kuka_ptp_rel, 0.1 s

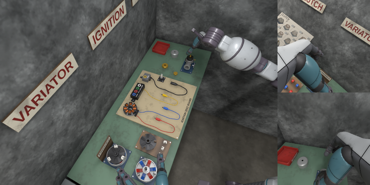R joints -6 44 37 112 10 -95 100, 425 -797 165, 42 -15 -89, -35 -94 -1, 54, tips 21 4 153, 21 102 155, 8 55 93. L joints 26 17 -24 138 5 -75 91, 597 5 316, 47 -75 -46, -86 -51 -3, 119, tips 21 13 152, 30 -130 154, 6 -130 154. Torso joints 553. Base. Camera 537 133 921, 17 -56 -81, -98 -20 -7

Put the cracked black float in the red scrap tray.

R: PTP_REL {A1 -1.86, A2 -1.25, A3 1.10, A4 1.52, A5 0.20, A6 1.46, A7 -1.00}
R: GRIP(43.7)
R: SET_thumb({thumb_x 0.1, thumb_y 2.8, thumb_z -0.3})
R: SET_index({index_x 0.2, index_y -1.3, index_z 0.0})
L: PTP_REL {A1 -0.26, A2 0.04, A3 -0.04, A4 -0.14, A5 -0.03, A6 0.19, A7 0.03}
SET_torso({t1 1.0})
